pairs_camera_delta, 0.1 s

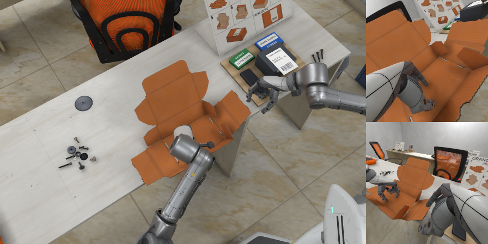R 264 -63 1338, -34 71 62, -72 -62 32, 31, tips 13 18 134, 16 84 135, 7 47 80, -11 43 71. L 30 86 1406, 19 48 86, 23 83 -51, 23, tips 14 -24 134, 16 -79 135, 7 -47 80, -11 -44 72. Base. Camera 1302, -1 -47 -88

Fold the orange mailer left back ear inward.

R: position x=-58 y=+15 z=-15 rotation rx=+3.7 ry=+5.0 rz=-2.7 grip=-1 thumb thumb_x=+0 thumb_y=+0 thumb_z=+0 index index_x=+0 index_y=+0 index_z=+0 middle middle_x=+0 middle_y=+0 middle_z=+0 ring ring_x=+0 ring_y=+0 ring_z=+0 | L: position x=-1 y=+5 z=+0 rotation rx=-1.6 ry=+0.5 rz=-0.2 grip=-5 thumb thumb_x=+1 thumb_y=-4 thumb_z=+0 index index_x=+0 index_y=+4 index_z=+0 middle middle_x=+0 middle_y=+0 middle_z=+0 ring ring_x=+1 ring_y=+1 ring_z=+0 | base forward=+0 left=+0 turn_left=+0.0
